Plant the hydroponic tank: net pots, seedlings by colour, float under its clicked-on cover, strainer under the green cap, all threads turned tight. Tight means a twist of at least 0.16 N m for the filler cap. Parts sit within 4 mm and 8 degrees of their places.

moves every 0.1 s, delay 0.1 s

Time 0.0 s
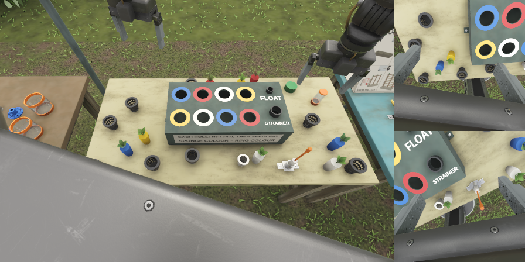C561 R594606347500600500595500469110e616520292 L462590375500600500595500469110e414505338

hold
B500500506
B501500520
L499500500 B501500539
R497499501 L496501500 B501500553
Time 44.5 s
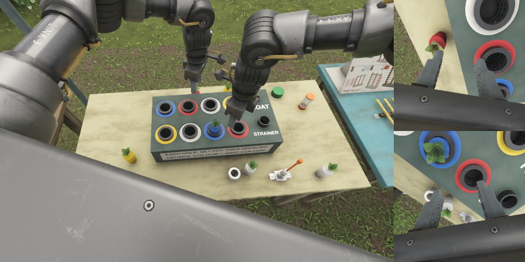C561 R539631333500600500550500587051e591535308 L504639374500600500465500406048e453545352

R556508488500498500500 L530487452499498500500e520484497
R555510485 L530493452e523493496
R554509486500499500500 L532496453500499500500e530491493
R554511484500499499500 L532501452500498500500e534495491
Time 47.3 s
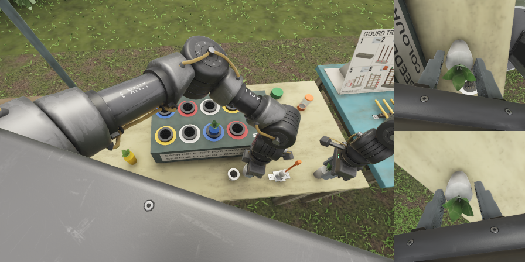C561 R619670301500600499543501590045e646560263 L550669303500600500472500404045e502570326

R500500500501500500497 L500500500500500500497
hold
R500500500500500500497
L500499500500500500497
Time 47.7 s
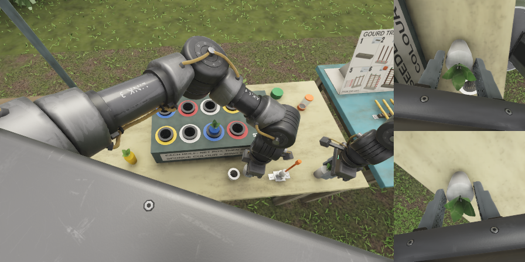C561 R620670301500600500543500590039e647560263 L550670303500600500472500404042e502570326

R499499500500500500497
L500499500500500500497
R500500500500500500497 L500500500
hold
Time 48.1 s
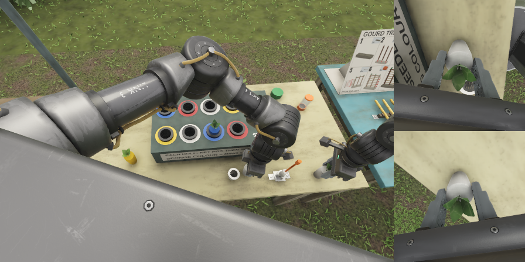C561 R620669301500600500543500590037e647560263 L550669303500600500472500404039e502570326

R500498500 L499497500
R500491500 L499480500
R498483501500499500500 L497461500
R492475504500497500500 L486453501
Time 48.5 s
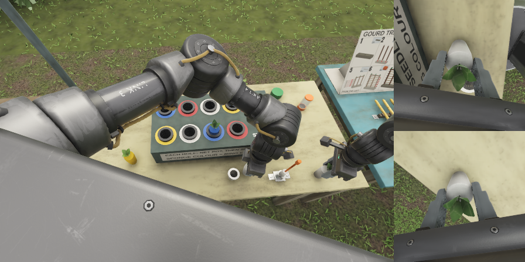C561 R619666301500600500543500590037e647558262 L550661304500600500472500404039e501565328

R486471507500495500500e497481509 L472455502e480468522
R481470511500494500500 L460461506e473462525
R477472513500494500500 L452468510e466465526
R476474513499494500500 L448475514e459473526
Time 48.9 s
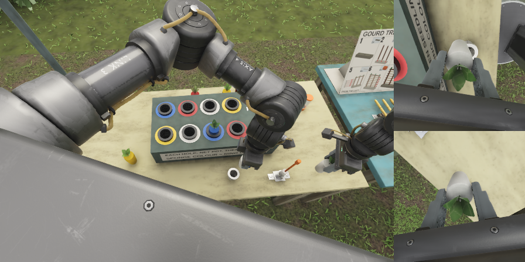C561 R612653305500600501536500593037e646550267 L535644306501600501472501404039e491550338

R477475513499494500500e492491512 L447479518e453478525
R476475514500494500500 L449481523
R476477513500494500500 L450485526
R475476514500494500500e481476523 L453487531
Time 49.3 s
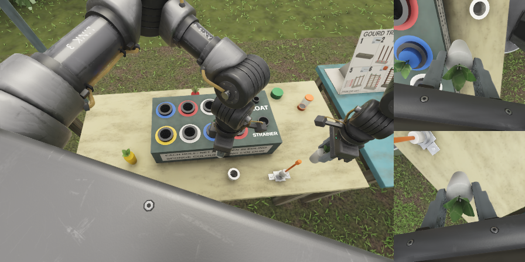C561 R603645310500600500528500596037e641547274 L516637314501600500472500404039e469543348

R476477514500494500500 L456490535
R478480512500494500500 L463494534
R482483510500496500500 L471498530
R488488507500497500500 L482502522
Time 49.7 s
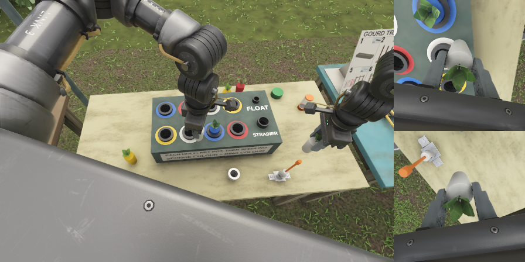C561 R594635316500600500520500598037e635539281 L499634329500600500472500404039e449539352

R492491505500498500500 L489505515
L494504508
R498498501
L500500500
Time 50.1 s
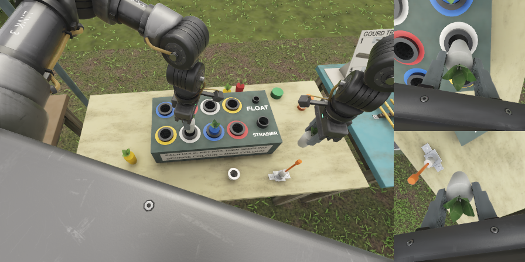C561 R591633318500600500518500598037e633537283 L495635333500600500472500404039e443540352

hold
hold
hold
L500520499e503512501
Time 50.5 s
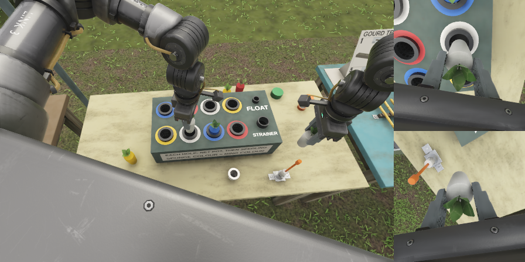C561 R591633318500600500518500598037e633537283 L495635333500600500472500404039e444540352

L499539499500499500500e506527501
L499540499
L500526500
L500514500
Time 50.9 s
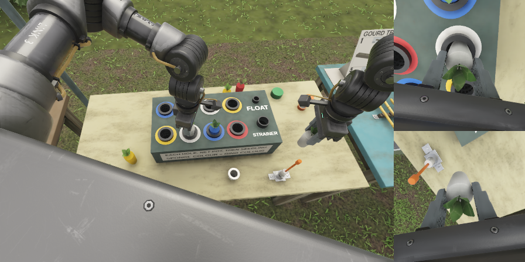C561 R591632318500600500518500598037e633537282 L495648333500600500473500404039e445551352

R500500499 L500506499500500500512
hold
hold
hold
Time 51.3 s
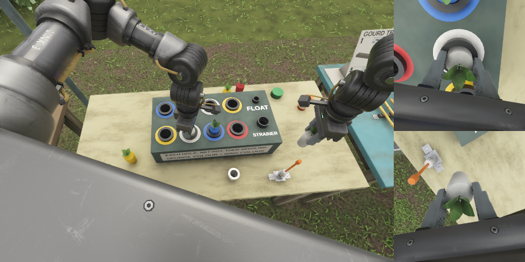C561 R591633318500600500518500598037e633537283 L495651333500600500473500404051e446552352

L500497500
L500481500
L500465500
L500463500
